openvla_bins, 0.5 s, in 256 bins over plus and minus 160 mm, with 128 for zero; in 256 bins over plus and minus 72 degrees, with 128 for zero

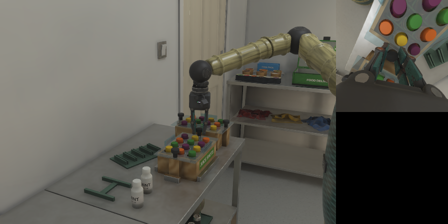R 126 66 1320, 1 95 30, -99 -4 15, 26. Base. Camera 1399, -1 -95 -30

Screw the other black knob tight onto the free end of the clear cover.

128 128 128 129 221 157 47 128 128 128
